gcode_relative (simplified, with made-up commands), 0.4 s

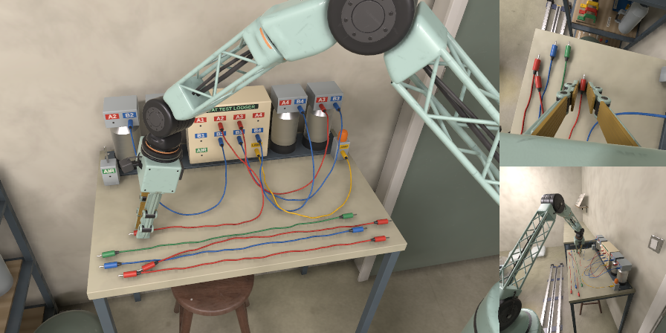R 844 -479 28, 28 2 -96, 8 -100 0, 24. Base. Camera 772 299 847, -20 -75 -63, -97 22 4

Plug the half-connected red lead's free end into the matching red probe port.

G91 G1 X0.0 Y0.0 Z0.0 A0.0 B0.0 C0.0 S0.0
